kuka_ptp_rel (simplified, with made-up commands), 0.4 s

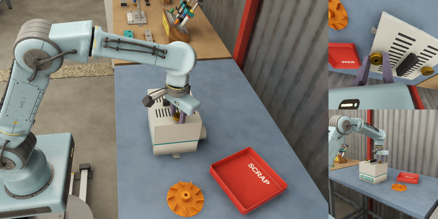R joints 10 23 11 84 -31 89 -59, 572 -21 168, -1 0 -100, -56 83 0, 29. Torso joints 393. Base. Camera 437 -581 715, 13 72 -68, 99 -15 3

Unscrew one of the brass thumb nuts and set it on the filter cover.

PTP_REL {A1 6.63, A2 -0.19, A3 7.96, A4 1.16, A5 -3.00, A6 -0.24, A7 -42.93}
GRIP(0.0)
